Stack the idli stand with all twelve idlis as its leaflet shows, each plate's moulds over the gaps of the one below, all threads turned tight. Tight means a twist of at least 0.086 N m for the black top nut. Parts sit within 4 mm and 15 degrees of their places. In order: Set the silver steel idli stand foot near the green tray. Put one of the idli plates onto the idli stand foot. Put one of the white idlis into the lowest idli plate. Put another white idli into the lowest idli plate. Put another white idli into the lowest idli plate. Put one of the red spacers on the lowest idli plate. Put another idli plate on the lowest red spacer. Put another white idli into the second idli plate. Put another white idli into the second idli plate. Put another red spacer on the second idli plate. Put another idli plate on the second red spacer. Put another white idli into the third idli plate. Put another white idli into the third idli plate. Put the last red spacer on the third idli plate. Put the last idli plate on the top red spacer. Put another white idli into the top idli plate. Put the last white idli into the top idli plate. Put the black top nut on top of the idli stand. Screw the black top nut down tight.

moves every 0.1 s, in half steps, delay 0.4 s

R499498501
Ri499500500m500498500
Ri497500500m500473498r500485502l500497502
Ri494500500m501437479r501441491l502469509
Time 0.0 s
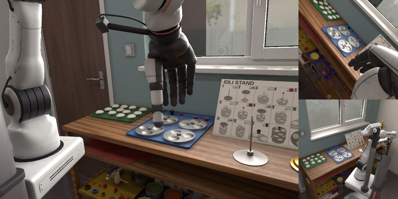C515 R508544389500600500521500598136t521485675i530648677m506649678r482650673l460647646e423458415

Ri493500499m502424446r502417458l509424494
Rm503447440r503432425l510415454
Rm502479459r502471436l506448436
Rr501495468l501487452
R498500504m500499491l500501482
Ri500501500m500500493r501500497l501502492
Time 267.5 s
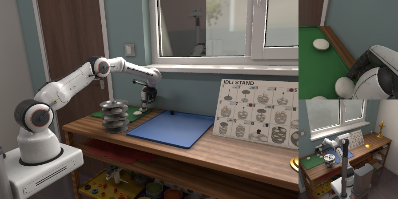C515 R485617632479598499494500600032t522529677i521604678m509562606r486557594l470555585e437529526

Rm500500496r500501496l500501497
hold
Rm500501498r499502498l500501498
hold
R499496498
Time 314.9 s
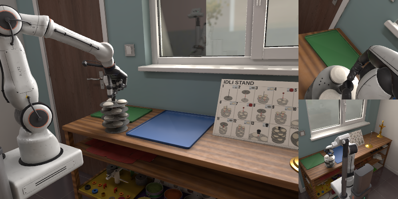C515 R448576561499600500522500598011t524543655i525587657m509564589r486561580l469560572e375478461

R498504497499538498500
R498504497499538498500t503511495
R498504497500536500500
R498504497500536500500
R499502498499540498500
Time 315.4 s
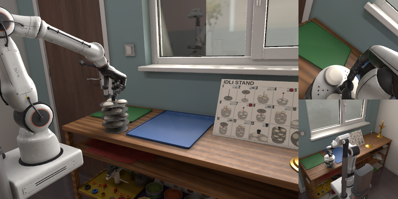C515 R448576561499600500553501585011t524543655i525587657m509564589r486561580l469560572e371479454

R499502498497548499500
R499502498497554499500
R499502498499556498500
R497502499500566500500
R497502499498584501500
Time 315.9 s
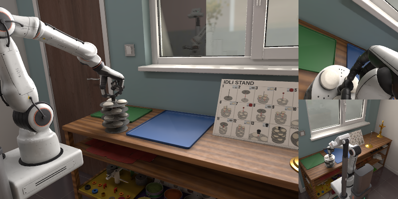C515 R448576560500600501582500558011t526543654i525587657m509564589r486561580l469560572e373479452

R498502501498598501500
R498502501498604501500
R498502501497606502500
R498502501497608502500
R498502501497606502500
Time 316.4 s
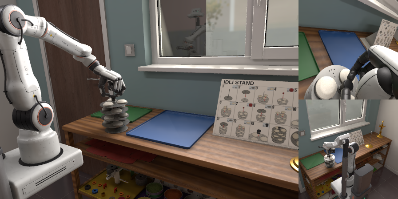C515 R447576560500600501600500500011t526543654i525587657m509564589r486561580l469560572e380477463

R498502501498606504500
R498502501499606503500
R500502500499606503500
R501502502499606503500t500511495
R501502502499606503500
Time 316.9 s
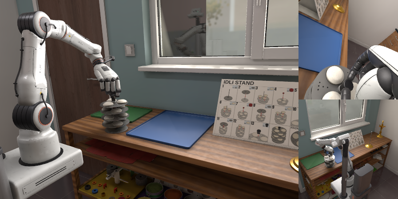C515 R447576560501600501554500416011t526543655i525587657m509564589r486561580l469560572e391481491

R500502500501606502500
R500502500501604502500
R500500500502596503500
R500500500504582502500
R499500498503558501500
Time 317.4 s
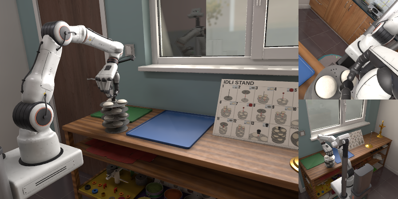C515 R447577561501600499458500409011t526543654i525587657m509564589r486561580l469560572e405489506

R499500498503530501500
hold
hold
Rt500510497i501490496
Rt500504499i500496499
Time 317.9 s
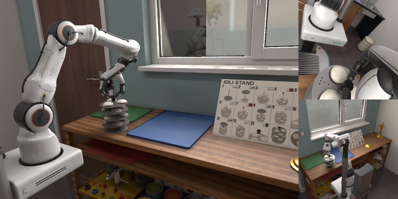C515 R447577561500600499405500468011t525543654i525587657m509564589r486561580l469560572e411489501

Rt500499500i501500500
Ri500501500
Rt500498500i500502500
Rt500497500i500503500
Rt499495501i499504500
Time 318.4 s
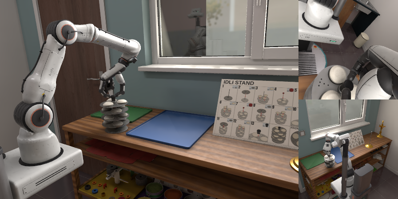C515 R447577561500600500404500471011t525543654i525587657m509564589r486561580l469560572e411488500

Rt499497500i499504500m500500501r500500501l500500501
Rt499500500i499503500m500499507r500500504l500499502
Rm500499508r500497508l501497507
R501498497500498500500m500500508r500495507l501497509
R501498497500478500500t500501500i500500499m500500508r500497507l500499505
R499498498500452500500m500499507r500499506l500500504
R496500498500428500500m499499505r500500503
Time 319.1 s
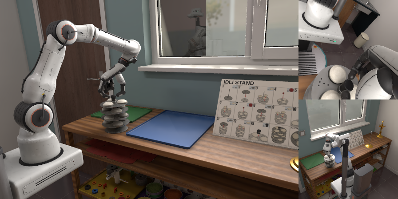C515 R447577561500600500404500471019t525538655i524593657m509564591r486561581l468559573e411488500

R498500497499410498500r500500503l501500502
R499500498499398498500m500500502l501500502
R499500498497396499500m500500501
R500500496496394498500l501499501
R500498496498394497500
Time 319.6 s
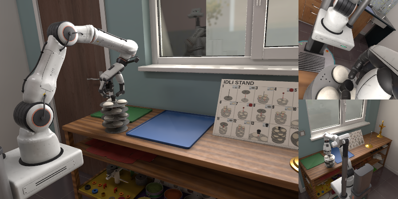C515 R447577561500600501414500449017t524539655i524594656m509562603r486557592l469557582e410490503

R500496496498392497500
R502496496498394497500
R502498496499394498500
R502498496501394497500
R501496497501394497500
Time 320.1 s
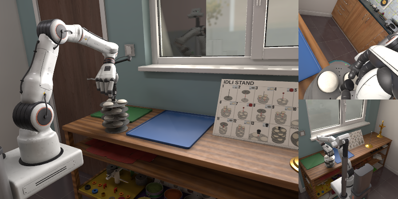C515 R447577560499600501504501400017t524539655i524594656m509562605r486557594l470556584e398486502

R501496497502394499500
R501498497502394499500
R501498497503396498500
R501496497503412498500
R501496497503430498500
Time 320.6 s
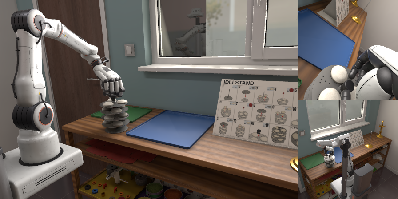C515 R447577560499600500581500441017t524539655i524594656m509562605r486557594l470556584e386478480

R501498497504442500500
R501498497503446501500
R501496497503452501500
R500496500504458500500
R500498500504462500500
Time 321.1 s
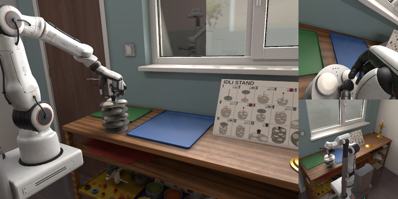C515 R448577560499600498596501528017t524539655i524594656m509562605r486557594l470556584e377478456

R502500499502464499500
R502498499500464500500
R500498500501462502500
R500498500504462502500
R502500499503462501500
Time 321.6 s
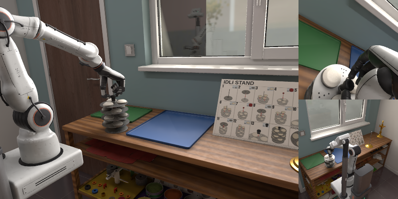C515 R447577560500600499571501571017t524539655i524594656m509562605r486557594l470556584e372479453

R502498499503462501500
R503498501501462502500
R502498499501462502500
R500500500501456502500
R500500500501446502500
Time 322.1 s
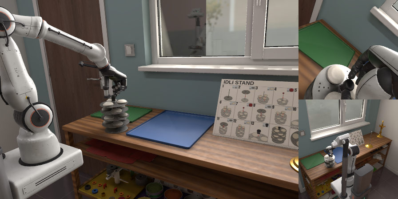C515 R448577560501600499541501591017t524539655i524594656m509562605r486557594l470556584e372479456

R501498502501440502500
R503498501499434503500
R500500500499422503500
R502502499499412503500
R500500500497404502500
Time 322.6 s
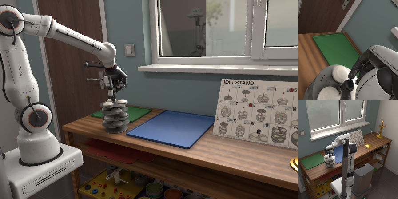C515 R448577561501600500500500600017t524539655i524594656m509562605r486557594l470556584e378477464

R500500500497400502500
R499502498498412504500
R499502498495432503500
R499500498495460503500
R500500500497486502500
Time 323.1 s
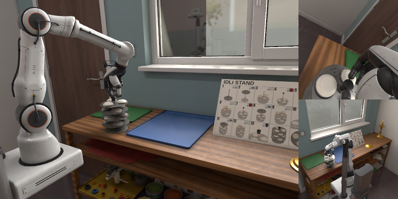C515 R448577561502600501430500572017t524539655i524594656m509562605r486557594l470556584e397479479

hold
hold
hold
hold
hold
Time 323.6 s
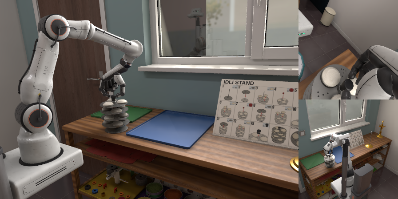C515 R448577561500600501403500526017t524539655i524594656m509562605r486557594l470556584e407484490

R500498496
hold
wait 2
Rt500505500i501495500
hold
Ri500495500
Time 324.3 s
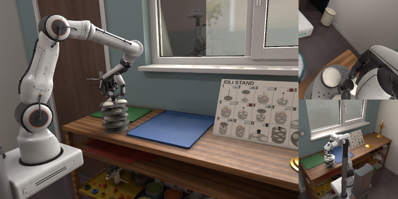C515 R448577561500600500404500527017t524539655i524594656m509562605r486557594l470556584e407484490

Rt500502500i500499500
Rt500503498i500495498m500500499r500500498l500500499
Rt501509496i502489495m500500495r500500496l500500497
Rt501514493i503484492r500500496l501501496
Rt501513494i503486493m500500495r500500496l501501496
R501498497500512500500t501511496i502487495m500500496r500500496l501501496
R501498497500536500500t500507498i501491497m500500496r500501496l501501497
R501500497500564500500t501506498i501492497m500500496r500501496l500501497
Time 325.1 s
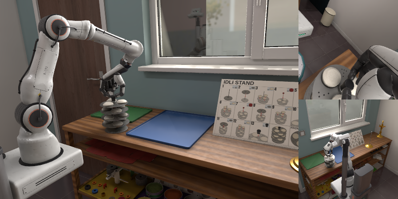C515 R448577561500600500404500527010t525544654i525589656m509562603r486557592l470556583e407484490

R500500496500588500500t501507497i502491496m500500496r500501496l500501497
R498500497502600499500t501508497i502490496m500500496r500501496l500501497
R498500497503598498500t501509496m500500496r499501496l500501497
R497500495503592498500t501511496i501489496m500501497r499501497
R497500495503578498500i502488495m500502498r499502498l500501498
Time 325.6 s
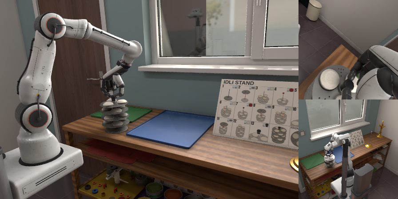C515 R448577561500600500410500544010t525544654i525588656m509562596r486557586l470557577e403482485

R498500497501568497500m500502498
R498500497501564497500i502489495r500502499
R496502498501556497500
R495502496501544497500
R496502498501540497500t502509496i502490495
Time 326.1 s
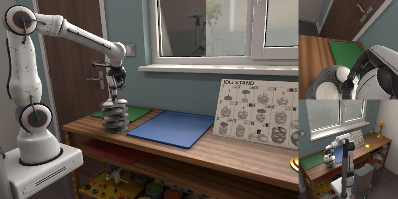C515 R448577561499600499483500598010t524544654i525588656m509563590r486559580l469559573e383477468

R498502497499538498500
R498502497499538498500
R496502498499538498500
R496502498500538500500t501510496i501489495
R496502498500536500500
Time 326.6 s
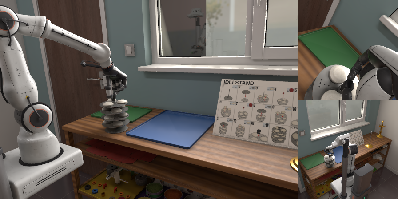C515 R448577560499600500532500595011t524544654i525588656m509564589r486560579l469560572e373478458

R496502498499536498500
R498502497499536498500
R498502497499536498500
R498502497499540498500
R497502499498548501500
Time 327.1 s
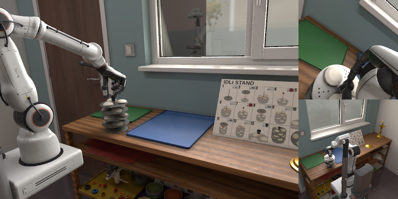C515 R447577560499600500563500578011t524544654i525588656m509564589r486560579l469560572e371479453

R497502499498554501500
R499500498499556498500
R497500499499568498500
R497502499498588501500
R498502501498600501500
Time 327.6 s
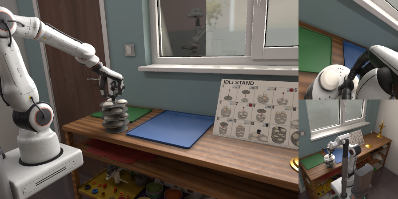C515 R447577560500600501585500553011t524544654i525589656m509564589r486560579l469560572e374479453

R498500501497602502500
R498500501497604502500
R499502503497606502500
R499502503498606501500
R499502503499606503500
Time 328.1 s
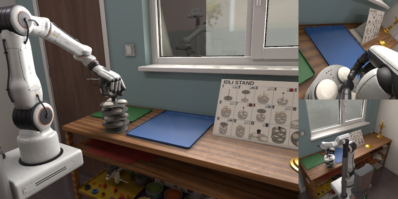C515 R447577560500600501598500478011t524544654i525588656m509564589r486560579l469560572e383477469

R499502503499608503500
R501502502499606503500
R501502502499606503500
R501502502502606503500
R501500502502606503500
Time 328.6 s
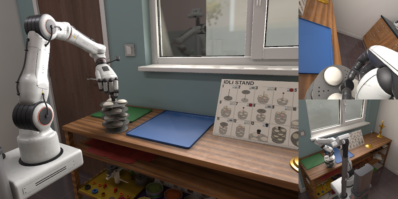C515 R447577561501600501543500410011t524545654i525588656m509564589r486560579l469560572e394483497

R503500501501602502500
R502500499501592502500
R502500499503578501500t501510496i502488495
R502500499504556502500
R502500499504528502500
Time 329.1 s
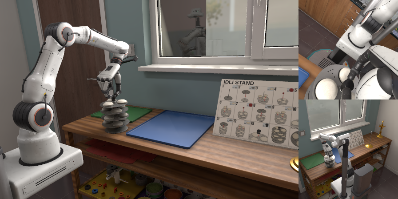C515 R447577561501600499438500421011t524545654i525589656m509564589r486560579l469560572e407490506

hold
hold
Rt501508497i502490496
Rt501503499i501496499
Rt500499500i500501500
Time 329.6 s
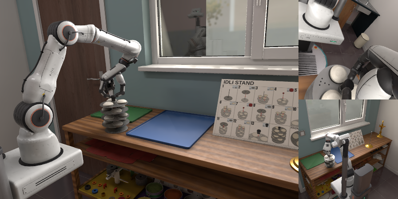C515 R447577561500600499404499472011t524545654i525589656m509564589r486560579l469560572e411489500

hold
Rt499498500i499502500
Rt500497500i500502500
Rt500497500i500503500
R499498498
hold
Rm500498507r500500504l501498505
R499498498500496500500t500499500m500497510r500498505l500498504
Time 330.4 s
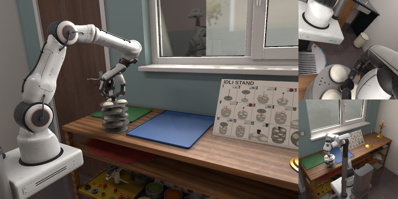C515 R448577561500600500404500471014t524542654i524591656m509564589r486560579l469560572e411489500

R499498498500476500500m500498512r500497510l501497508
R498500497500450500500m500500509r500499506l500499505
R496500498499424498500r500500505l500500504
R497500499499406498500m500501503r500500503l500500502
R497500499499400498500m500500502r500499504l501500502
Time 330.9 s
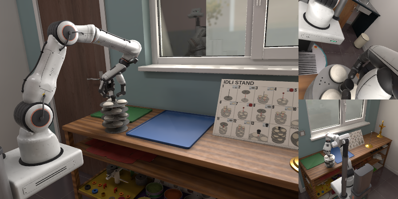C515 R448577561500600500405500468016t525540654i525594656m509561597r486559584l469558576e411489500

R496500498499396498500l501500502
R498500497496392498500l501500502
R498498497496394498500l500499502
R498498497498394497500
R500496496499394498500
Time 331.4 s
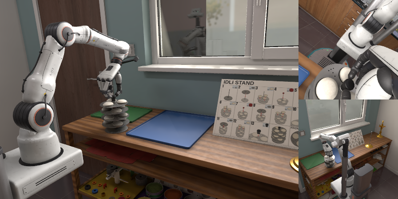C515 R447577561500600502457501410017t524540654i525594656m509562605r486557593l469556582e406490506

R500496496499394498500l501500500
R501498497501394497500
R500498496501396497500
R500498496501394497500
R500496496502396499500
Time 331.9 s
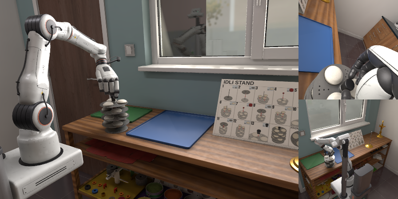C515 R447577561499600500554501416017t524540654i525594656m509562605r486557593l469556584e393482495

R500496496502398499500
R501498497503414498500
R501498497504430500500
R501498497504440500500
R501498497504446500500
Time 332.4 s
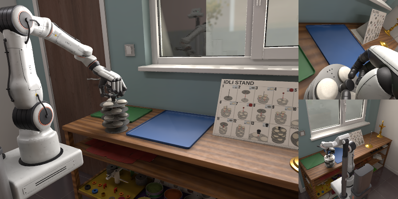C515 R447578560499600498599501490017t524540654i525594656m509562605r486557593l470556584e382477468

R499498498503452501500
R501498497503460501500
R501498497503464501500
R502498499503464501500
R502498499503464501500
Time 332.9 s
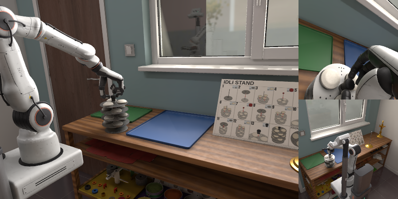C515 R447578560500600499582501558017t524540654i525594656m509562605r486557593l470556584e374479453

R502500499503464501500
R500500500501462502500
R500498500501462502500
R503498501503462501500
R503498501503462501500
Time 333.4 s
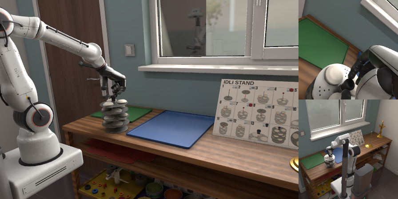C515 R447577560500600499557501582017t524540654i525594656m509562605r486557593l470556584e371479454

R500500500501462502500
R500500500501456502500
R502498499501446502500
R503498501501440502500
R503500501499434503500
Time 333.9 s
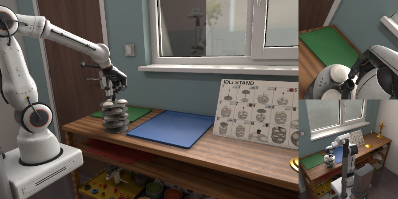C515 R447577560501600499527500596017t524540654i525594656m509562605r486557593l470556584e373478459

R500500500499422503500
R502500499498412504500
R503500501498404504500
R501502502497398502500
R500502500497412502500
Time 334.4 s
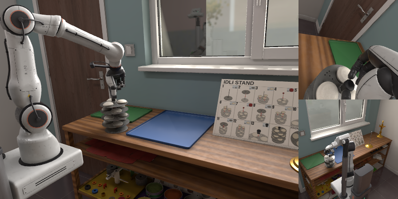C515 R447577560502600500468500595017t524540654i525594656m509562605r486557593l470556584e384477469

R500500500495430503500
R500500500495460503500
R500500500497486502500
hold
hold
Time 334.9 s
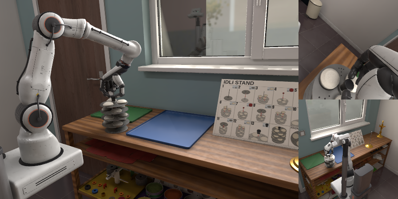C515 R448577561502600502410501543017t524540654i525594656m509562605r486557593l470556584e403482486

Rt500502501i500498500
Rt500505501i500495500
hold
Ri500495500
Rt500500499i500498499
Rt501507496i502491496m500500497r500500497l500500498
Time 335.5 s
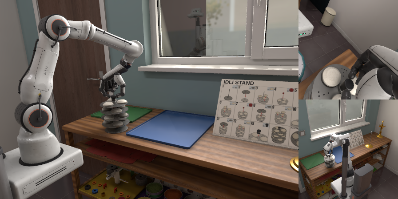C515 R448577561500600500404500526016t525540654i525593656m509562605r486557593l470556584e407484490

R499500498t501514493i503485492m500499495r500500496l501500496
Rt501515493i503484492r500500496
R499498498500502500500t502516494i503483493m500500495r500500496l501501496
R501498497500524500500t502515494i503484493m500500495r500500496l501501496
R500498496500552500500t501514494i502485493m500500496r500501496
R500500496500578500500t501513494i502486493m500500496r500501496l500501497
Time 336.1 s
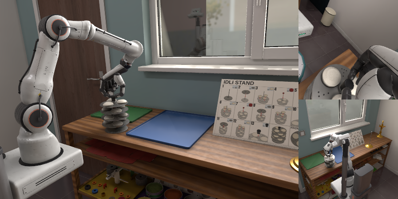C515 R448577561500600500404500526009t525544654i525589656m509561602r486557591l470556582e407484490

R500500496500594500500t501512495i502487494m500500496r499501496l500501497
R500500496502598499500i502488494m500500496r499501496l500501497
R498500494503596498500t502511496i502488495m500501497l500501497
R498500494502588496500m500502498r500502498l500501498
R497500495502574496500i502489495m500502498r500502498
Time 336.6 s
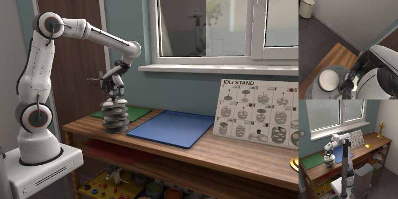C515 R448577561500600499419500558009t524544654i525588656m509561595r487558585l470557577e402481484

R497500495502566496500t502510496m500502498
R497500495501560497500r499502499
R497502495501550497500
R497502495501542497500
R497502495499538498500
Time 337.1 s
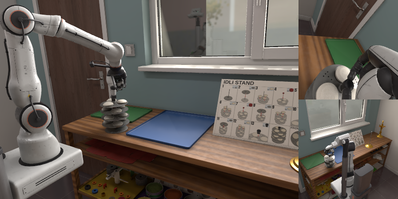C515 R448577561499600499490501599010t524544654i525588657m509563590r486559580l469559573e382477467

R497502495499538498500
R497502495499538498500
R497502495499538498500
R497502495499536498500
R497502495499536498500
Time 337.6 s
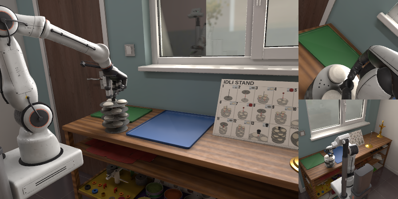C515 R448577560499600500536501593011t525545654i525589657m509564589r485561580l469559572e373478458

R497502495499536498500
R498502497500536500500
R498502497498538501500
R498502497497544499500
R498502497497550499500
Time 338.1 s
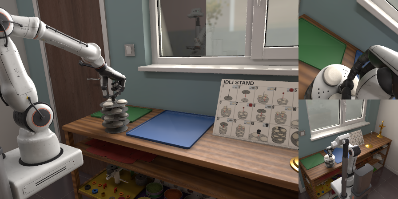C515 R448577560500600500566500575010t525545654i525589657m509564589r485561580l469559572e371479453

R498502497499554498500
R496502498499560498500
R496502498497576499500
R497502499498594501500
R497502499498602501500
